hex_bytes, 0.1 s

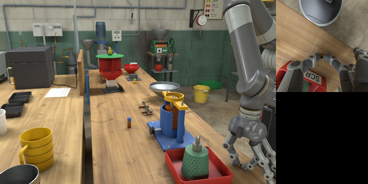R 359 461 642, 0 100 0, 66 0 -75, 7, tips 0 -17 175, 30 105 171, 0 13 178, -30 105 171. Camera 486, 0 30 95, 100 0 0

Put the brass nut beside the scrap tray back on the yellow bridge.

7FE7F0783800800800FFF800800800800800800800800800800800800
